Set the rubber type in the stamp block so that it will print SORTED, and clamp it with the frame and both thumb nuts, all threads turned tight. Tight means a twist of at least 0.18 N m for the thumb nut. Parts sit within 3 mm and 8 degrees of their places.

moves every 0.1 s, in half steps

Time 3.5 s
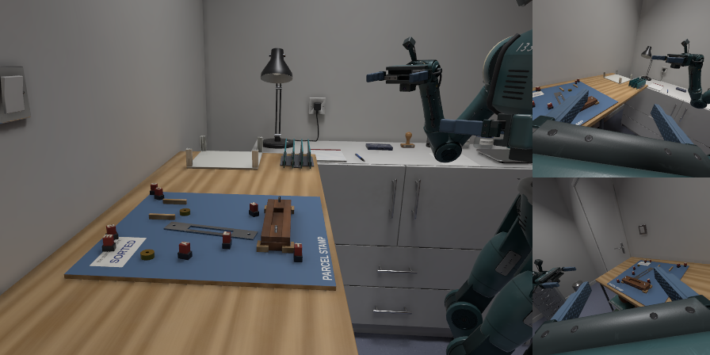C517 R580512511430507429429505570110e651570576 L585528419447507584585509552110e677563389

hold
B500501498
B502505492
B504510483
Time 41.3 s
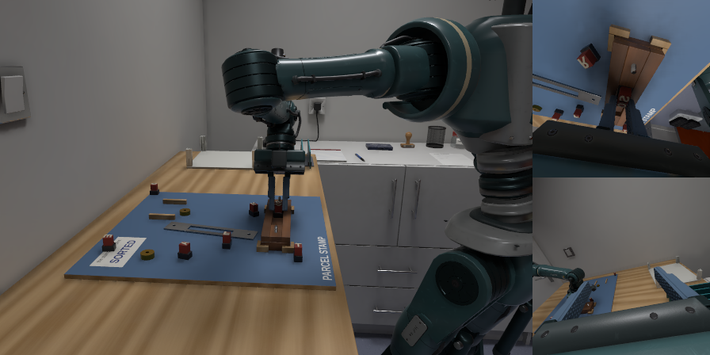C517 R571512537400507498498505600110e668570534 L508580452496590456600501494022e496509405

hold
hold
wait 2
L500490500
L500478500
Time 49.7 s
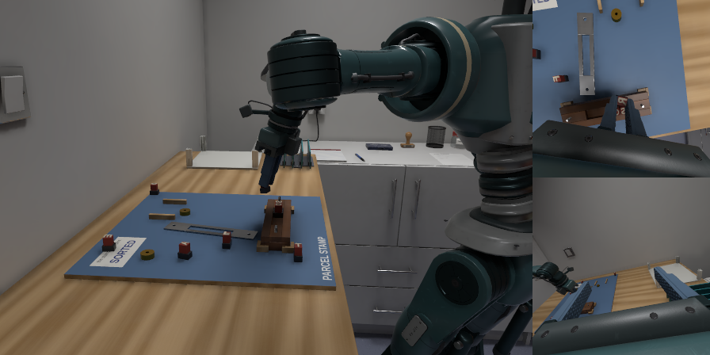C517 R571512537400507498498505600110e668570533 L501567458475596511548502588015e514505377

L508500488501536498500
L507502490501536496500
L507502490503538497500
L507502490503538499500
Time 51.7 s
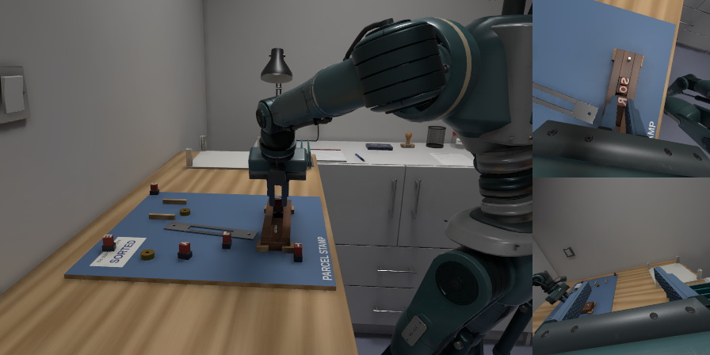C517 R571512537400507498498505600110e668570533 L508575449503592539600500493015e537503362

hold
hold
hold
L501502503
L501506504
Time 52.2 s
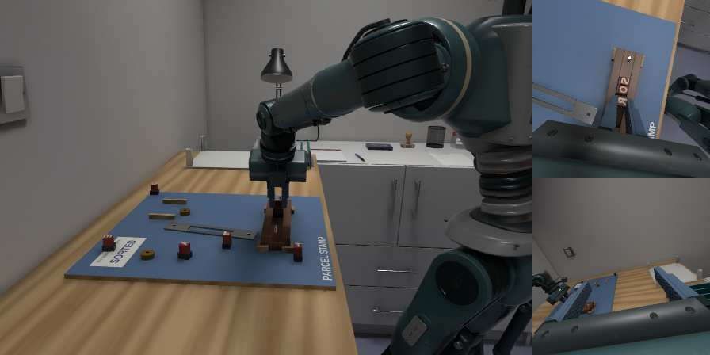C517 R571512537400507498498505600110e668570533 L508576449503592539600500493015e537503362

L499508502
L500508500
L500506500
L500508500
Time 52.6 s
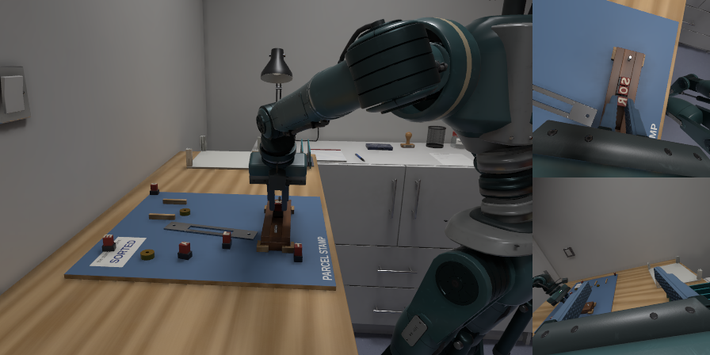C517 R571512537400507498498505600110e668570533 L508578449503592539600500493015e536503362

L500510500
L499510502
L499510502
L499508502e498508499
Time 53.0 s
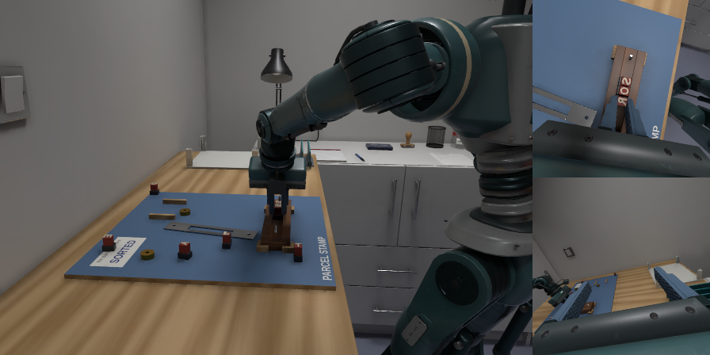C517 R571512537400507498498505600110e668570533 L508580449503592539600500493015e535503363

L501504503
L499502502499500502510
L499502502499500502509
L500500500500500500500
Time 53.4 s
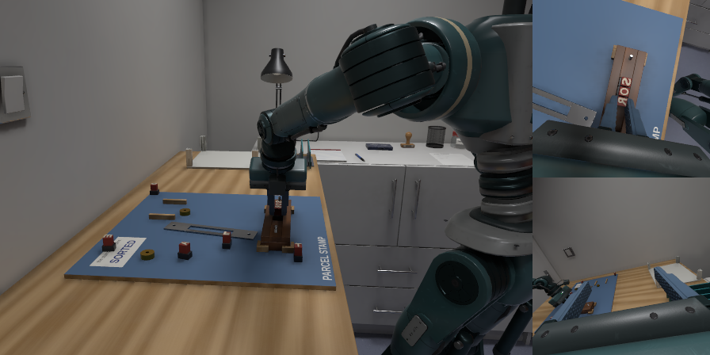C517 R571512537400507498498505600110e668570533 L508580450502592539600501493015e534504363

hold
hold
hold
hold
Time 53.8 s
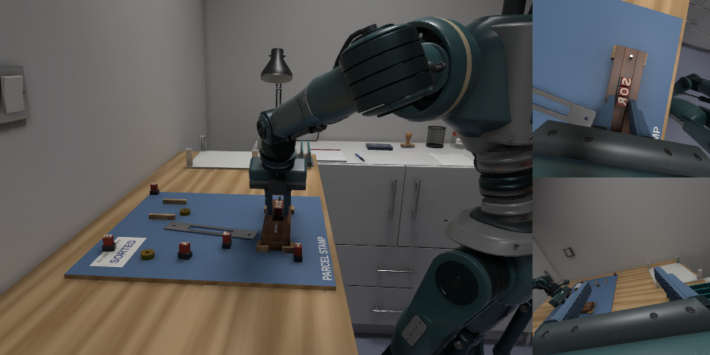C517 R571512537400507498498505600110e668570533 L508580450502592539600501493024e535504363

hold
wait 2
L500490500
L500476500
L501466496499504502500
